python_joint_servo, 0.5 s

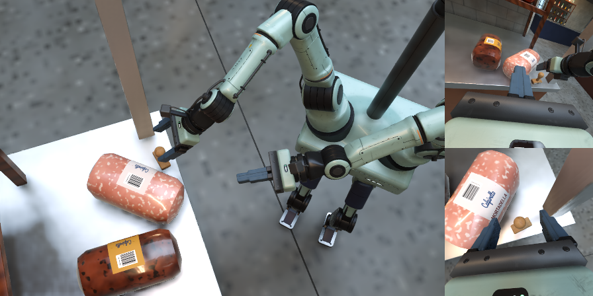R joints -9 -9 -26 106 -62 44 -118, 342 -506 1101, 39 -55 -74, -80 -60 2, 80. L joints -67 23 -23 103 136 15 38, 373 -256 1198, 52 -83 -20, -82 -55 13, 0. Torso joints 312. Camera 785 -131 2323, -38 -17 -91, -43 90 2
right.servo_j([-0.150, -0.163, -0.451, 1.847, -1.086, 0.764, -2.065])
right.gripper.move(0.080)
left.servo_j([-1.175, 0.404, -0.405, 1.804, 2.377, 0.266, 0.659])
left.gripper.move(0.000)
torso.move(0.312)

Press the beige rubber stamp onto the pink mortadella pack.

right.servo_j([-0.086, -0.041, -0.526, 1.888, -1.137, 0.556, -1.945])
right.gripper.move(0.060)
left.servo_j([-1.177, 0.404, -0.407, 1.805, 2.380, 0.267, 0.657])
